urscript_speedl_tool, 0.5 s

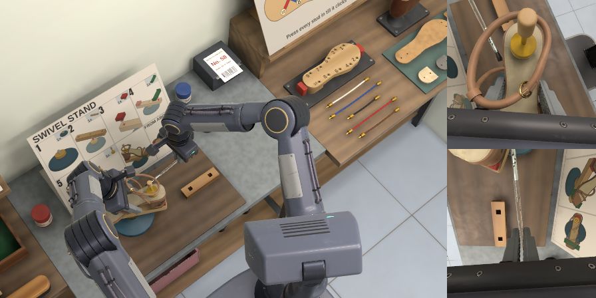R -61 1649 865, 0 100 0, -70 0 71, 4. L -181 1664 735, 49 86 12, 23 0 -97, 50. Base. Camera 2590, 4 88 48, 100 -4 0

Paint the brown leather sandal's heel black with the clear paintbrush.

speedl(in_tool([-0.019, -0.033, 0.001, -0.01, 0.00, 0.01]), a=5) # right
rq_move(255) # right
speedl(in_tool([0.000, 0.000, 0.000, 0.00, 0.00, 0.00]), a=5) # left
rq_move(180) # left
set_base([0.000, 0.000, 0.000])
